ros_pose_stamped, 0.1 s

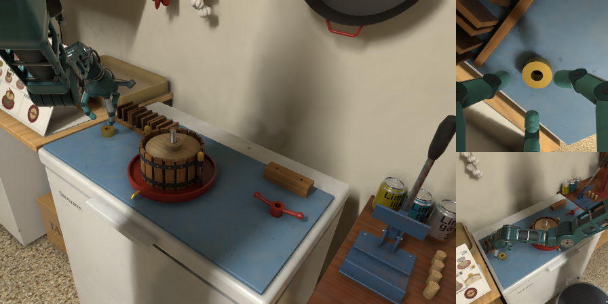R 564 311 82, 12 8 -99, -99 -3 -12, 56, tips 0 -36 152, 32 18 153, -32 18 153. Base. Camera -188 -418 611, 78 30 -54, 41 -91 8
pose: {position: {x: 0.5639, y: 0.3108, z: 0.0817}, orientation: {x: -0.718, y: 0.693, z: -0.015, w: 0.068}}
gripper: {position: 0.0561}
thumb: {thumb_x: 0.0000, thumb_y: -0.0362, thumb_z: 0.1525}
index: {index_x: 0.0316, index_y: 0.0182, index_z: 0.1526}
middle: {middle_x: -0.0315, middle_y: 0.0182, middle_z: 0.1525}
base: {forward: 0.0000, left: 0.0000, turn_left: 0.000}

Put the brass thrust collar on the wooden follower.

pose: {position: {x: 0.5641, y: 0.3094, z: 0.0666}, orientation: {x: -0.717, y: 0.693, z: -0.015, w: 0.068}}
gripper: {position: 0.0568}
thumb: {thumb_x: 0.0000, thumb_y: -0.0366, thumb_z: 0.1526}
index: {index_x: 0.0320, index_y: 0.0181, index_z: 0.1527}
middle: {middle_x: -0.0320, middle_y: 0.0181, middle_z: 0.1526}
base: {forward: -0.0001, left: 0.0000, turn_left: 0.000}
